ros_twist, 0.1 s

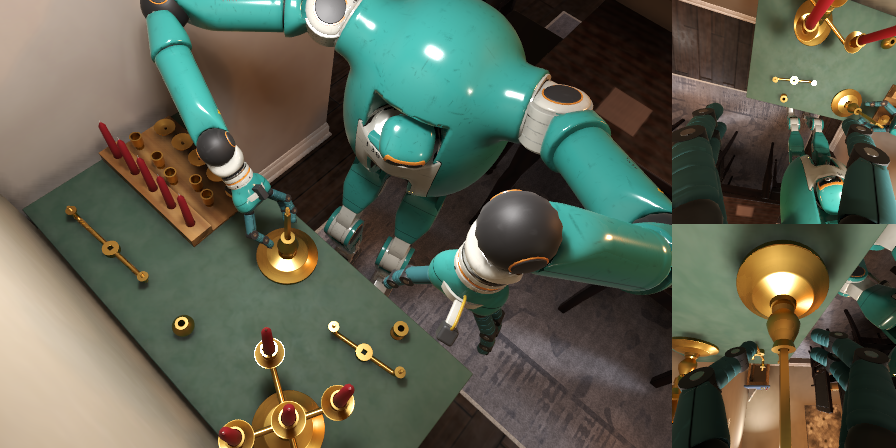R 376 -140 116, 1 62 -79, -100 -1 -2, 60, tips 0 -39 145, 12 37 147, -12 38 147. L 489 208 442, 0 0 -100, 0 -100 0, 126, tips 0 75 145, 12 -74 147, -12 -74 147. Base. Camera 746 138 1014, -44 -17 -88, -52 85 10

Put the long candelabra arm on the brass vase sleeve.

right_twist: {linear: {x: 0.022, y: -0.030, z: 0.043}, angular: {x: -0.14, y: 0.04, z: 0.69}}
right_gripper: {position: 0.060}
right_thumb: {thumb_x: 0.000, thumb_y: 0.000, thumb_z: 0.000}
right_index: {index_x: 0.000, index_y: 0.000, index_z: 0.000}
right_middle: {middle_x: 0.000, middle_y: 0.000, middle_z: 0.000}
left_twist: {linear: {x: 0.000, y: 0.000, z: 0.000}, angular: {x: 0.00, y: 0.00, z: 0.00}}
left_gripper: {position: 0.126}
left_thumb: {thumb_x: 0.000, thumb_y: 0.000, thumb_z: 0.000}
left_index: {index_x: 0.000, index_y: 0.000, index_z: 0.000}
left_middle: {middle_x: 0.000, middle_y: 0.000, middle_z: 0.000}
cmd_vel: {linear: {x: 0.000, y: 0.000}, angular: {z: 0.00}}
